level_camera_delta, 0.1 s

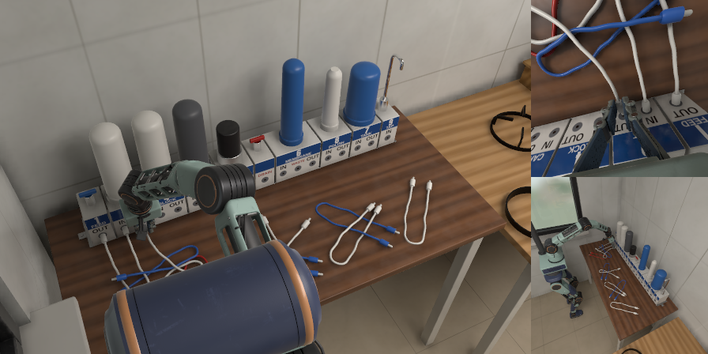R -353 1244 945, -13 95 29, -91 0 -41, 14. Base. Camera 1298, -1 74 68, 100 1 0

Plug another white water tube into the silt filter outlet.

R498499504500500500486 B500500500
